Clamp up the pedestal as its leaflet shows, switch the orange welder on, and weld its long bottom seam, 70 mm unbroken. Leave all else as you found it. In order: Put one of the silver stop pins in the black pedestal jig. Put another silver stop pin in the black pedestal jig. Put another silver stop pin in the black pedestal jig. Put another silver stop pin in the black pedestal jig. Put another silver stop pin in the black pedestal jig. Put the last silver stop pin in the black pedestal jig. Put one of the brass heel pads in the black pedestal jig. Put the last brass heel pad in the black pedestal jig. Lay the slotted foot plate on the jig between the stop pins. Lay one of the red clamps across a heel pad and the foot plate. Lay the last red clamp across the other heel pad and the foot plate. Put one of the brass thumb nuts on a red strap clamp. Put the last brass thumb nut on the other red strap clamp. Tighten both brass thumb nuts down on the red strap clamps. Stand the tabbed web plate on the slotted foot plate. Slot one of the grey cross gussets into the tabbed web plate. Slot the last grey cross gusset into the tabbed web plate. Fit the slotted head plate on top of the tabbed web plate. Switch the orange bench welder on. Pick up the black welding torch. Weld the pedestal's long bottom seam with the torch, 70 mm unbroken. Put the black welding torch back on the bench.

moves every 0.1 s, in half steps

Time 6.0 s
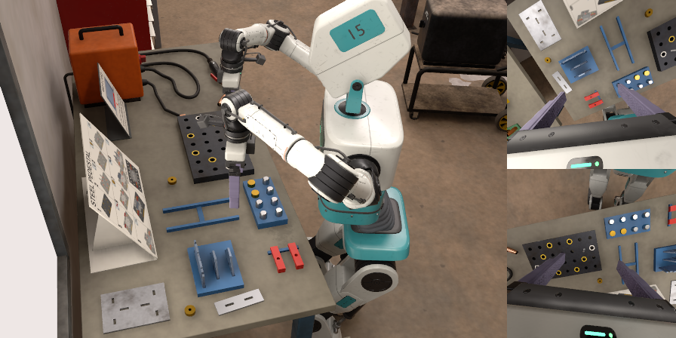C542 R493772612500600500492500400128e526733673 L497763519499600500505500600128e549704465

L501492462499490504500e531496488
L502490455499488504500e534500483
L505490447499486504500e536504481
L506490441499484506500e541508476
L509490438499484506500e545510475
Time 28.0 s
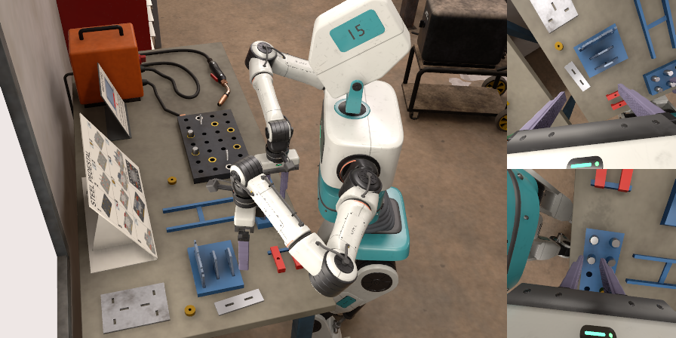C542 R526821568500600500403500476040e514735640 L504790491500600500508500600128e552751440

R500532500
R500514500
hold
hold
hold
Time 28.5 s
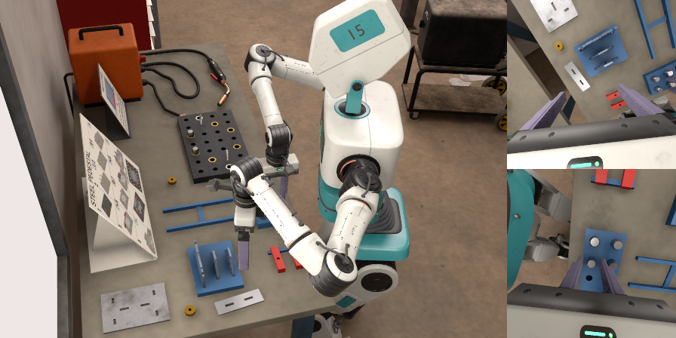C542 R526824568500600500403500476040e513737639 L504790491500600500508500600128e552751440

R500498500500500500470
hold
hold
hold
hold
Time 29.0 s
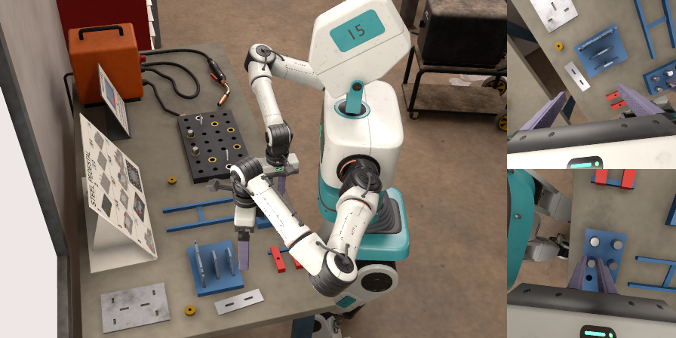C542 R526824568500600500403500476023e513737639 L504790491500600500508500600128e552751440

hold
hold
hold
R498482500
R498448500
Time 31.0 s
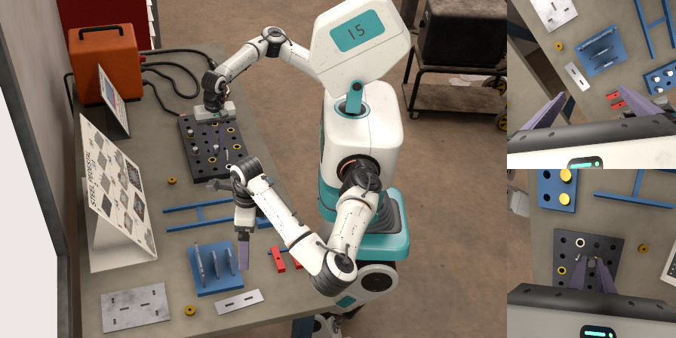C542 R477811618500600500403500475023e525741675 L504790491500600500508500600128e552751440

R471534526
R488536512
hold
hold
hold
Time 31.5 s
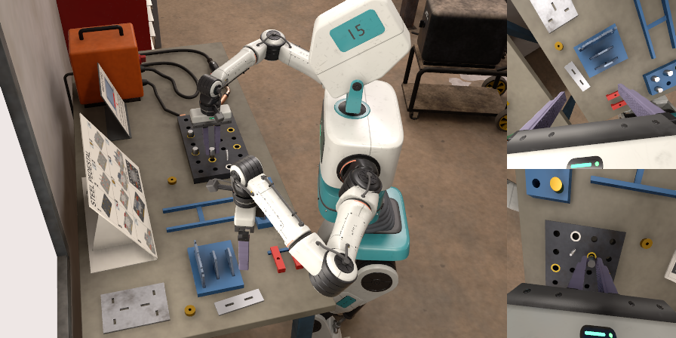C542 R474816620500600500403500475023e524744676 L504790491500600500508500600128e552751440

hold
R500510500e500500500
R500520500e500502500
R502520500498500498500
R502518500
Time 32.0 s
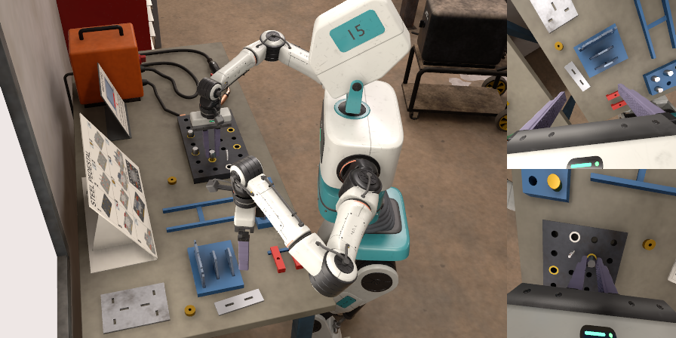C542 R474820620500600499403500475023e524744676 L504790491500600500508500600128e552751440

R500522502
R500526502
R502516500
hold
hold
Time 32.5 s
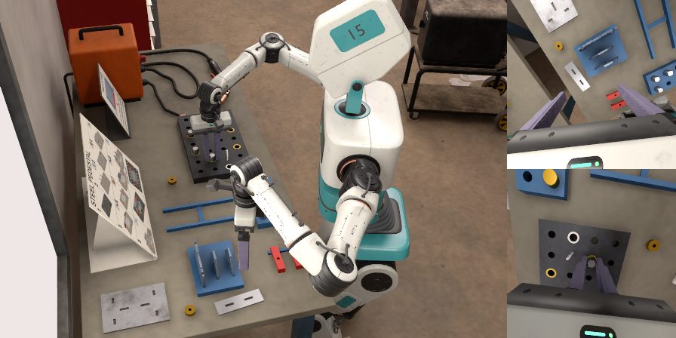C542 R474823620500600499403500475023e524746676 L504790491500600500508500600128e552751440

R500504500502500500517
hold
hold
hold
R500502500
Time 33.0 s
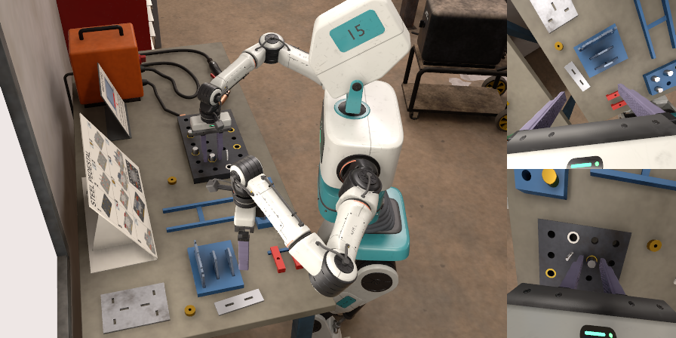C542 R474824620500600500403500475040e524747675 L504790491500600500508500600128e552751440

hold
R502478500
R502442498
R514428482
R532442455
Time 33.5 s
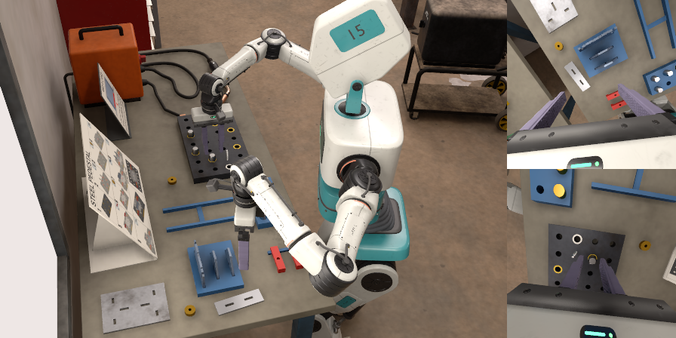C542 R477813617500600500403500475040e525742675 L504790491500600500508500600128e552751440

R549466432
R560486421e487478467
R563496416e485480462
R565500414
R565500414
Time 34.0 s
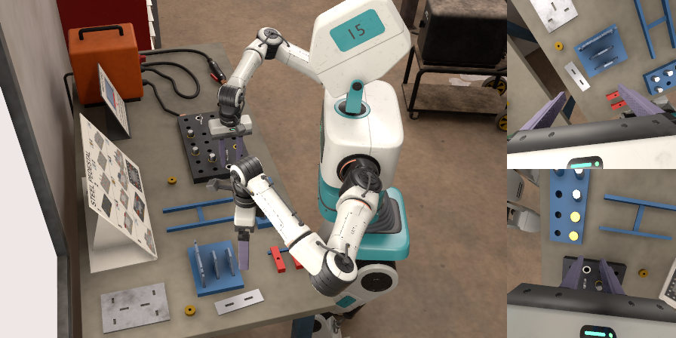C542 R493810594500600501403500475040e520737665 L504790491500600500508500600128e552751440

R565500414
R565500414
R565500414
R561506419
R556514423e490494433
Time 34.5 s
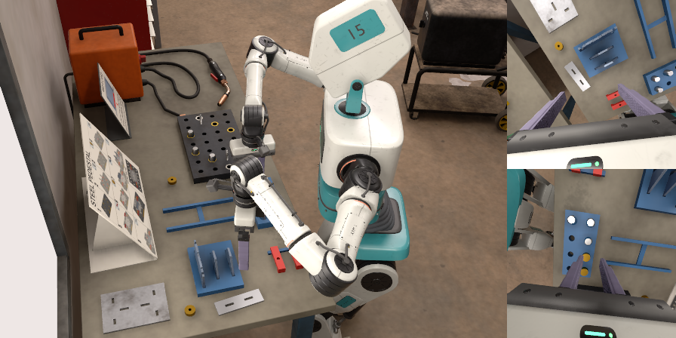C542 R510811571500600501403500475040e515734647 L504790491500600500508500600128e552751440

R544530441e492504445
R524550468e491520467
R509558489e492526485
R501550496
R502534500498500500500
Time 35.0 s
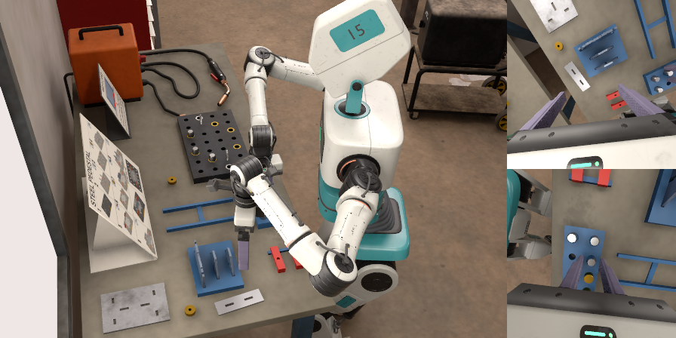C542 R514823564500600500403500475040e513738637 L504790491500600500508500600128e552751440

hold
R500504500
hold
hold
R498498500500500500470
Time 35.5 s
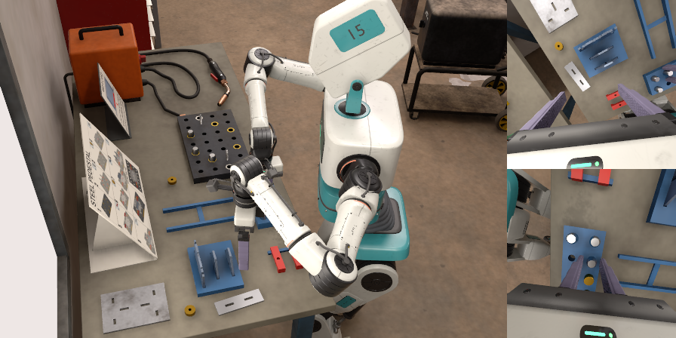C542 R514824564500600500403500475040e513739638 L504790491500600500508500600128e552751440

hold
R500500500
hold
hold
hold
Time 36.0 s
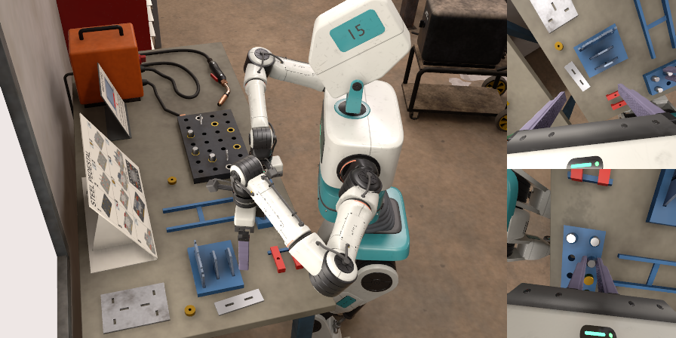C542 R514824564500600500403500475023e513739638 L504790491500600500508500600128e552751440

hold
hold
R500480502
R499444504
R491428520
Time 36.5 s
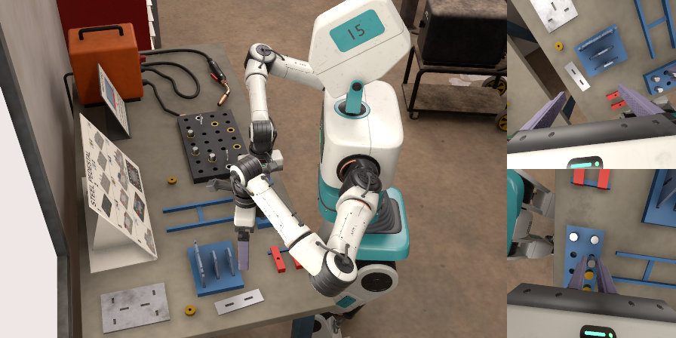C542 R514816565500600500403500475023e514737639 L504790491500600500508500600128e552751440

R480440547
R472464573
R464484590
R461496598
R461500598
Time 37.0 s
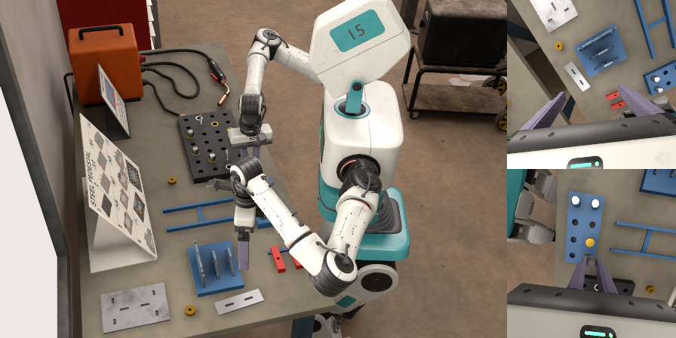C542 R506810588500600499403500475023e519735659 L504790491500600500508500600128e552751440

R461500598
R459500599e537506576
R459500599
R459498599
R461500598
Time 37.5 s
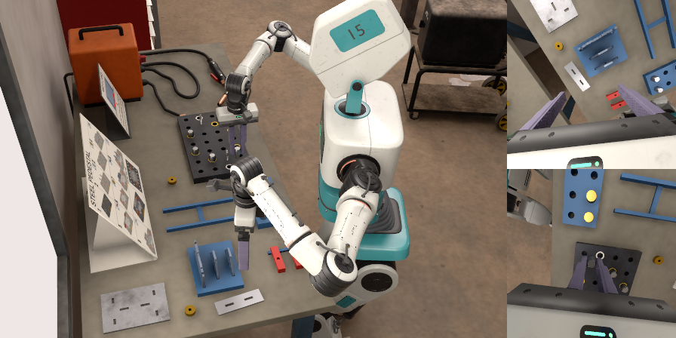C542 R495809615500600499403500475023e529738680 L504790491500600500508500600128e552751440

R461500598
R461500598
R461500596e536508537
R461500596e533506532
R459498599e528508526
